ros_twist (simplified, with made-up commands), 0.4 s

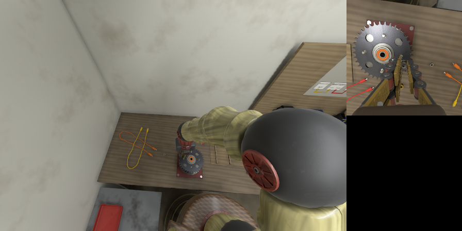R 316 259 186, -1 1 -100, -43 90 1, 11. Base. Camera 41 218 973, 53 20 -82, 35 -94 0

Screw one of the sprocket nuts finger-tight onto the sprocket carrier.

twist: {linear: {x: 0.004, y: -0.012, z: -0.009}, angular: {x: 0.00, y: 0.00, z: 0.02}}
gripper: {position: 0.000}
cmd_vel: {linear: {x: 0.000, y: 0.000}, angular: {z: 0.000}}
